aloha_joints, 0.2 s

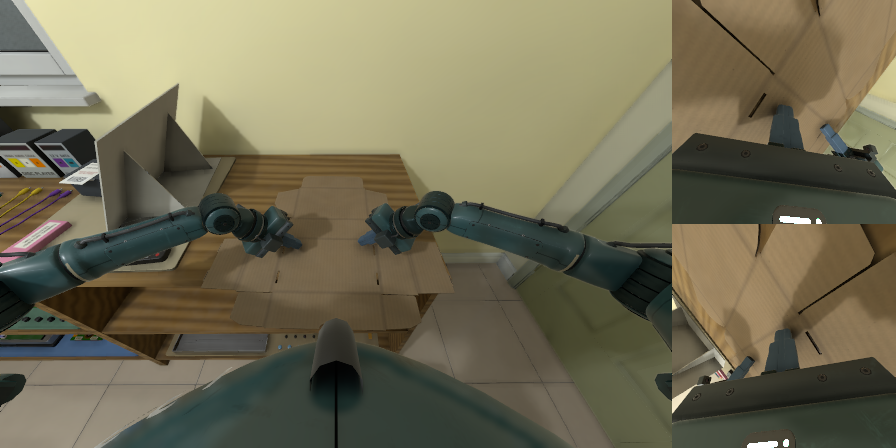R joints 61 45 -77 106 69 -48 88, 493 -72 817, 32 55 -77, -38 -68 -63, 0. L joints 58 50 -74 109 71 -50 83, 481 103 818, 31 -54 -78, 37 -69 62, 0. Torso joints 331. Base. Head 0 45. Camera 109 0 1261, 71 0 -71, 0 -100 0
[1.014, 0.871, -1.285, 1.896, 1.246, -0.869, 1.454, 0.00, 1.068, 0.781, -1.349, 1.845, 1.199, -0.844, 1.544, 0.00, 0.331, 0.000, 0.000, 0.000, 0.001, 0.786]

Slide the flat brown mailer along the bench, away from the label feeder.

[0.996, 0.871, -1.298, 1.931, 1.214, -0.878, 1.501, 0.00, 1.077, 0.792, -1.380, 1.846, 1.235, -0.841, 1.501, 0.00, 0.330, 0.000, 0.000, 0.000, 0.000, 0.786]
